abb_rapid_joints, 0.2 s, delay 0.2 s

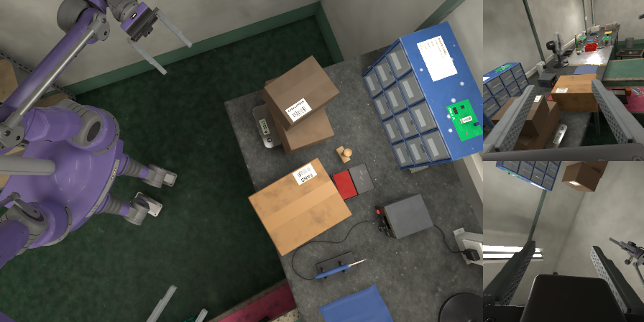R joints 16 15 98 85 99 66, 496 -79 449, 11 99 -11, -96 8 -27, 80. L joints 90 -12 109 90 108 81, 207 433 454, 94 -31 -13, -32 -94 -12, 80. Torso joints 289. Camera 507 193 1191, -5 10 -99, 90 43 0
T_ROB_R: MoveAbsJ [15.8,15.2,97.8,84.8,98.5,65.8], vmax, fine, tool0;
T_ROB_R: g_MoveTo 80.0;
T_ROB_L: MoveAbsJ [89.8,-12.0,108.6,89.8,107.6,80.9], vmax, fine, tool0;
T_ROB_L: g_MoveTo 80.0;
Set_torso [289.4];

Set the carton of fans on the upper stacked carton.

T_ROB_R: MoveAbsJ [11.7,20.7,96.9,76.8,92.6,55.2], vmax, fine, tool0;
T_ROB_L: MoveAbsJ [74.7,-10.1,108.7,77.4,92.9,77.6], vmax, fine, tool0;
